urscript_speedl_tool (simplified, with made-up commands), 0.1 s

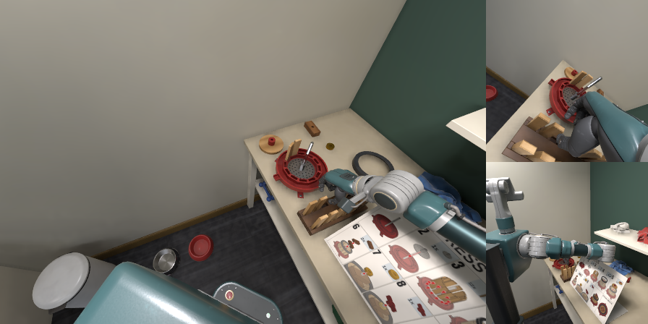R 270 553 283, 0 100 0, -38 0 93, 18, tips 14 23 124, 15 70 126, 6 43 74, -10 40 66, -22 39 59. Base. Camera 693, 0 80 60, 100 0 0

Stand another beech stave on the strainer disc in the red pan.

speedl(in_tool([0.003, -0.011, 0.070, 0.11, -0.03, 0.01]), a=5)
rq_move(221)
set_thumb([0.000, 0.020, 0.000])
set_index([0.000, -0.020, 0.000])
set_middle([0.000, 0.000, 0.000])
set_ring([0.000, 0.000, 0.000])
set_little([0.000, 0.000, 0.000])
set_base([0.000, 0.000, 0.00])
